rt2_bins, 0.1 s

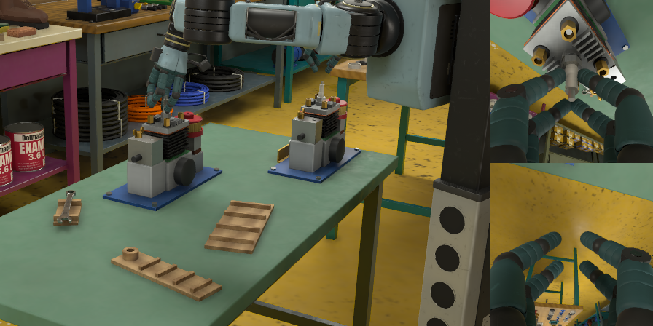R 548 -247 220, 16 -25 -96, 84 54 0, 19, tips 19 -18 131, 19 17 131, -19 17 131, -19 -17 131. L 534 343 200, 11 27 -96, -92 39 0, 10, tips 19 13 131, 19 -13 131, -19 -6 128, -19 7 128. Base. Camera -837 1414 648, 67 -67 -32, -69 -72 3

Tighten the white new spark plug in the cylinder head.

0 128 128 128 128 128 128 213 128 128 128 128 128 128 128 128 128 128 128 128 125 128 127 128 128 169 220 128 130 128 128 126 128 128 126 128 128 130 128 128 128 128
